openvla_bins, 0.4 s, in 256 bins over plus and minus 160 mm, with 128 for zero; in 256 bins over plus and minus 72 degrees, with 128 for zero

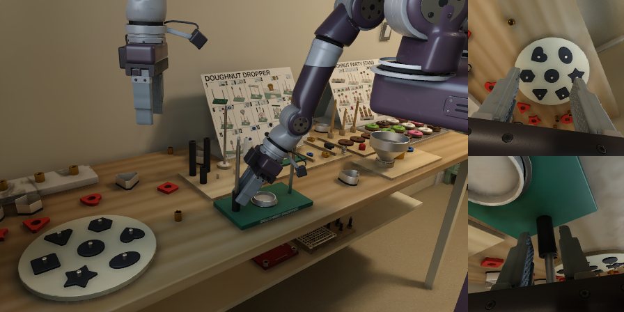R 17 95 876, -56 80 21, 20 38 -90, 33. L -153 -81 659, -4 92 38, -7 38 -92, 61. Base. Camera 480, 3 -92 -38

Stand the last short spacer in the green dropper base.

142 102 120 128 128 128 89 128 128 128 128 128 128 165 128 128 128
